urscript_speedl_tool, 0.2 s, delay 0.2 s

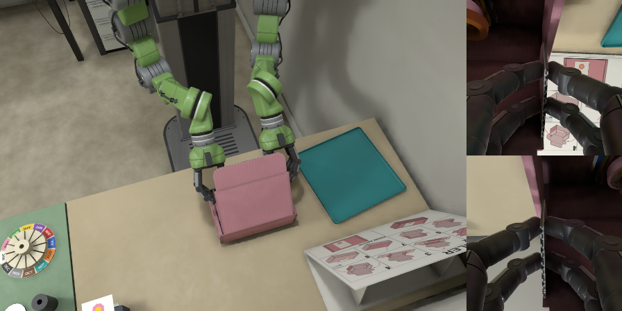R -42 910 374, 18 69 -70, 97 0 25, 0, tips 19 -7 146, 18 6 146, -18 6 146, -18 -7 146. L 152 909 433, 26 69 -68, 94 -1 35, 0, tips 18 7 146, 18 -6 146, -18 -8 146, -18 5 146. Base. Camera 1826, 1 88 48, 100 -1 0

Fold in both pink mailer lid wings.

speedl(in_tool([0.001, 0.001, -0.003, 0.00, 0.00, 0.00]), a=5) # right
rq_move(254) # right
set_thumb([0.000, -0.019, 0.015]) # right
set_index([0.000, 0.032, 0.022]) # right
set_middle([0.000, 0.028, 0.019]) # right
set_ring([0.000, -0.033, 0.023]) # right
speedl(in_tool([0.000, 0.000, 0.000, 0.00, 0.00, 0.00]), a=5) # left
rq_move(255) # left
set_thumb([0.000, 0.000, 0.000]) # left
set_index([0.000, 0.000, 0.000]) # left
set_middle([0.000, 0.000, 0.000]) # left
set_ring([0.000, 0.000, 0.000]) # left
set_base([0.000, 0.000, 0.00])
